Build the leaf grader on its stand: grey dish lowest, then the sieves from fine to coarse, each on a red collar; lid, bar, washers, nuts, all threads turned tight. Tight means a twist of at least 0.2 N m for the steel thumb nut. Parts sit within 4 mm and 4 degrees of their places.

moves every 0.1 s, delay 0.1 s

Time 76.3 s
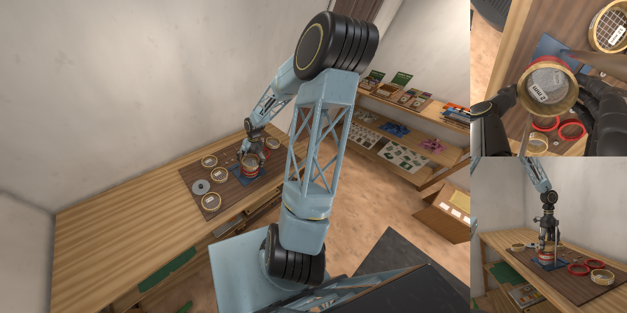C548 R526682414500600500412500548105t500433676i530556679m500562678r470556678e552521350 E483548

hold
R500504500
R499509501499500501500
R499511501
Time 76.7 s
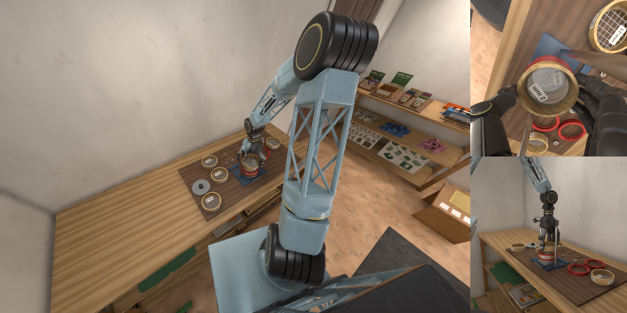C548 R526683414500600500412500548105t500433676i530556679m500562678r470556678e552521350 E483548

R500510500500500500500
R500507499
R500505500
hold
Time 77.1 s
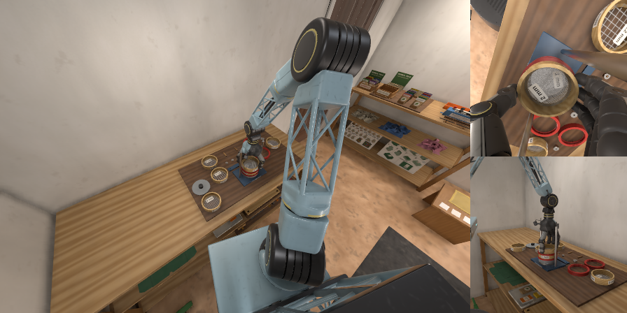C548 R526687414500600500412500548105t500433676i530556679m500562678r470556678e552523353 E483548

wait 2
R500501500t500507501i500498500m500493501r500499500
Rt500502500i500499500m500498500
R500502500t500499500i500501500m500501500r500501500
hold
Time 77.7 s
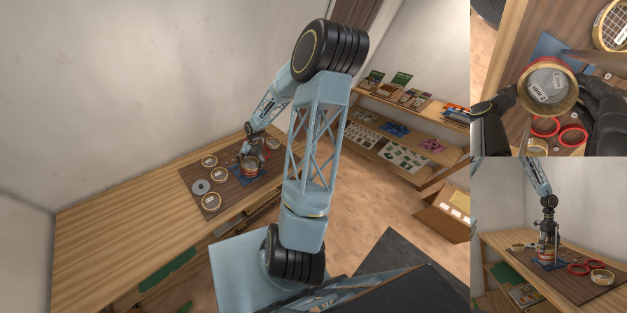C548 R526688414500600500412500548106t500433676i530556678m500562678r470556678e552523354 E483548

Rt500499500i500501500m500501500r500501500
R500498500t500499500i500502500m500501500r500502500
R500489500t500497500i500503500m500503500r500504500
R500477500500499500500t500494500i500509500m500506500r500509500
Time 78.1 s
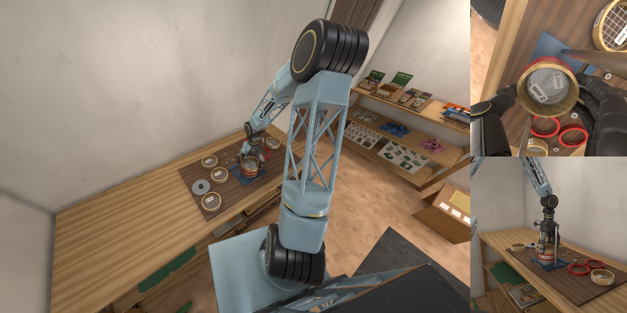C548 R526688414500600500412500548109t500431676i530557678m500564678r470557678e552524354 E483548

R500462499500498500500t500493500i500513500m500509500r500513500
R500452500500498500500t500492500i500514500m500510500r500514500
R499447500500498500500t500490500i500513499m500511500r500513499
R500446500499497500500t500493500m500507500
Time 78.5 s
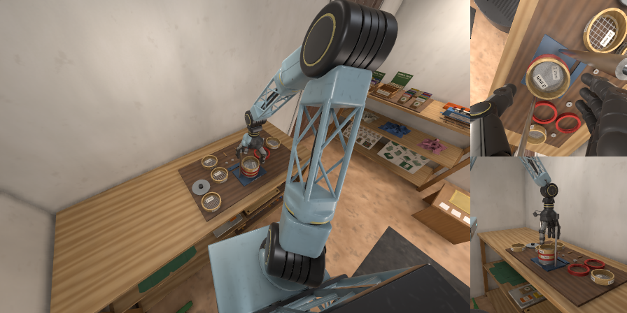C548 R526670414500600500411500546127t500424676i530571679m500574678r470572679e553516343 E483548

R500445502499497500500t500496500m500503500
R501446506499497500500t500499500i500502500m500499500r500502500
R502450515499497500500t500501500m500499500e503492482
R502456526500497500500
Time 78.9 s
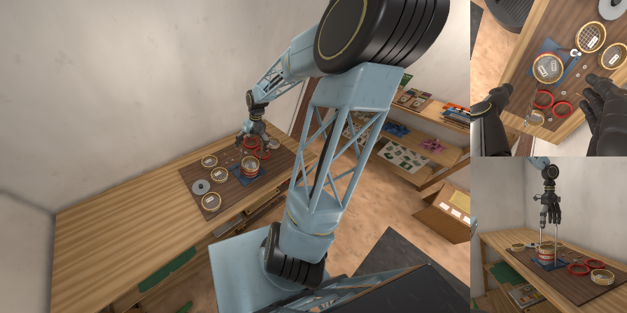C548 R526647416500600500409500542136t500419676i530578678m500578678r470578678e552509328 E483548

R504468539500497500500
R504481547499497500500
R506496553499497500500
R506506555500497500500
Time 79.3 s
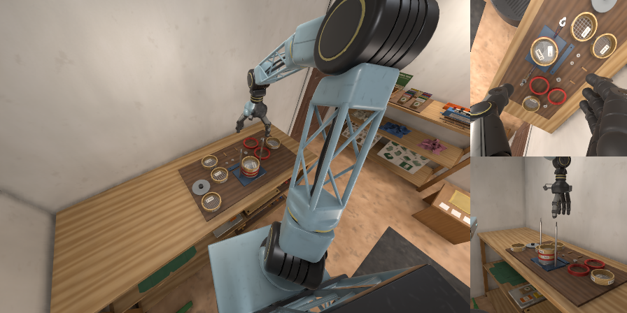C548 R527634433500600500407500537135t500420676i530578678m500578678r470578678e555511332 E483548

R506512554501497500500
R505515553501497500500
R506518552501497500500
R505520551501497500500
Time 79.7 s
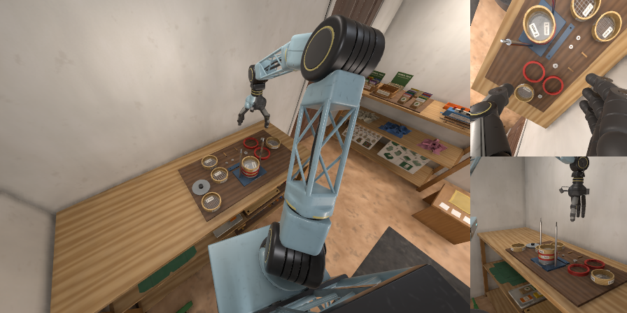C548 R530639456500600499406500533135t500420676i530578678m500578678r470578678e558522351 E483548

R504525549501497500500
R505531545501497499500
R504539539501497499500
R503545532501497500500
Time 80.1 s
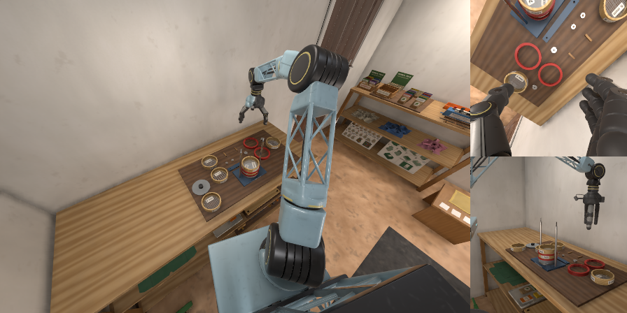C548 R531650476500600499404500529135t500420676i530578678m500578678r470578678e558538369 E483548

R502550524501497500500e504536527
R502553516502497500500
R501555509502497500500
R500555504501497500500
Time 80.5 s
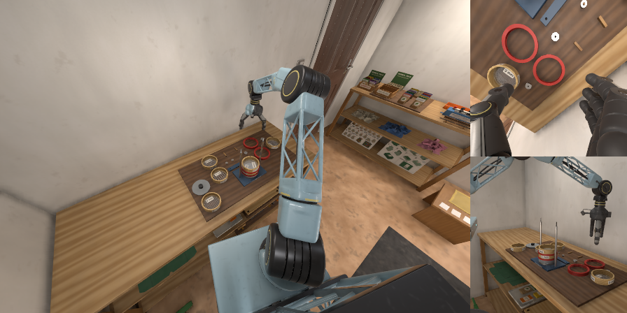C548 R532671485500600499403500525135t500420676i530578678m500578678r470578678e559554382 E483548

R500553501501497500500
R501548500501497500500
R500536499
R500524499
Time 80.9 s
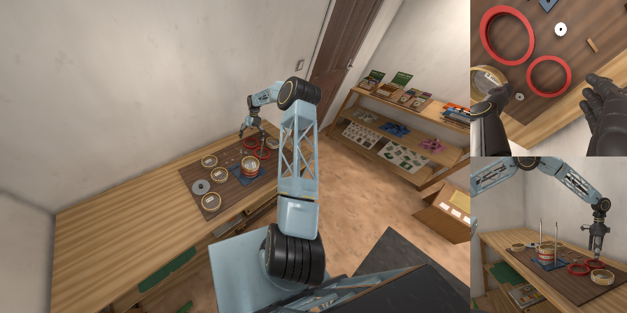C548 R532693486500600499402500520135t500420676i530578678m500578678r470578678e559565389 E483548

R500511499
R500503500
hold
hold
R500508500
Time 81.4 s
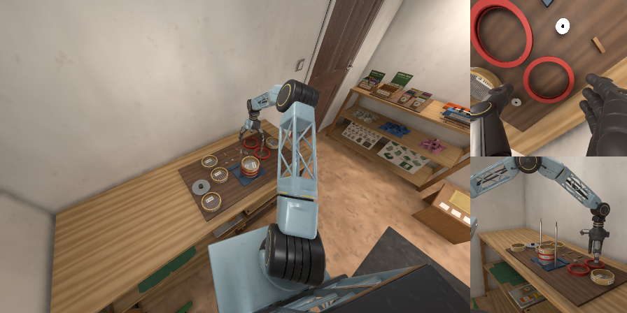C548 R532697486500600500402500520135t500420676i530578678m500578678r470578678e559568390 E483548

R499516500
R499521500
R499520500
R500515500
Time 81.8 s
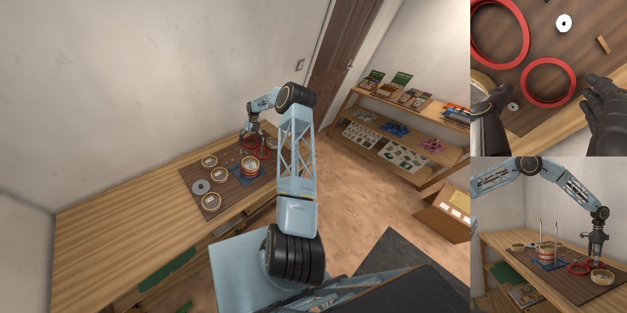C548 R532703486500600500402500520135t500420676i530578678m500578678r470578678e558572392 E483548

R500509500
R500504500
R500502500
hold
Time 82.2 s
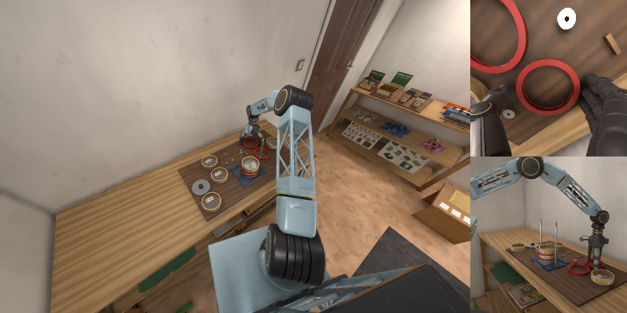C548 R532708486500600500402500520135t500420676i530578678m500578678r470578678e558574393 E483548

hold
Rt500502500i500498500m500498500r500498500
Rt500506500i500495500m500495500r500494500
Rt500509500i500491500m500492500r500491500
Rt500511500i500490500m500490500r500489500
Ri500489500m500489500r500489500
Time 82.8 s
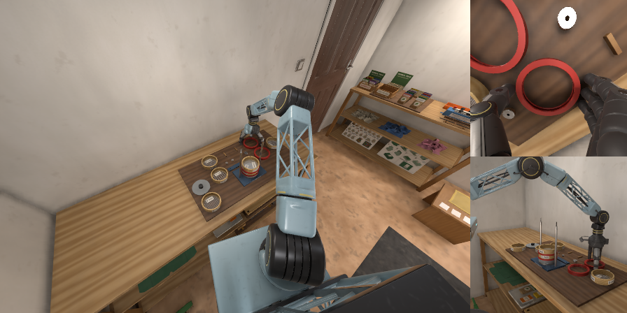C548 R532708486500600500402500520126t500425676i530573678m500574678r470573678e558574393 E483548

Rt500500501i500489500m500499500r500489500
Rt500498501i500500501m500498501r500500501
Rt500503502m500496501r500502501
R500499500t500509502i500501501m500494501r500501501
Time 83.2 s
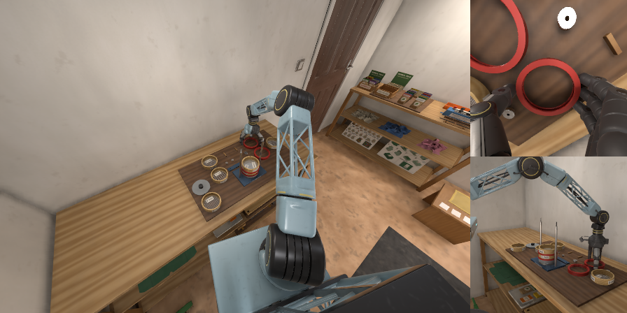C548 R532708486500600500402500520121t500426676i530564678m500570678r470562678e558574393 E483548

R500493500i500497500m500496500
R500484500t500511501i500493500m500492501r500494500
R500472500500501500500m500490501
R500461499500502500500t500509500
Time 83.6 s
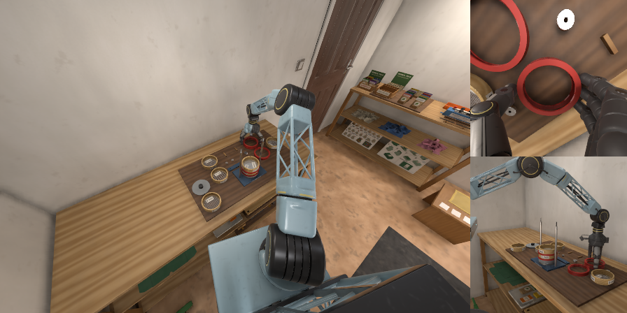C548 R532705486500600500402500520118t500429677i530565679m500570678r470563679e558572392 E483548

R499453499500502500500t500510500
R500449497499503500500e502473484
R500448492499503500500e503471483
R499449487499503500500e502468480
